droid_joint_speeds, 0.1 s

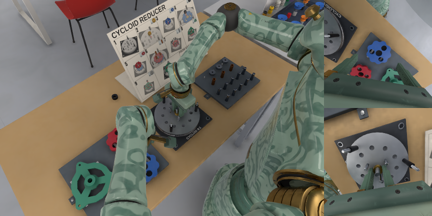R joints 98 17 -96 103 118 -102 51, 445 -24 49, 1 0 -100, 91 -41 1, 25. L joints 125 47 -116 114 -105 90 -141, 460 214 114, 1 0 -100, -6 100 0, 110. Torso joints 272. Base. Camera 284 407 754, 26 -49 -83, -90 -44 -2

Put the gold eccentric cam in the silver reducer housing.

[-0.03, 0.00, -0.01, -0.01, -0.04, 0.02, -0.01, 0.83, 0.00, 0.00, 0.00, 0.00, 0.00, 0.00, 0.00, 0.00, 0.000, 0.000, 0.000, 0.00]
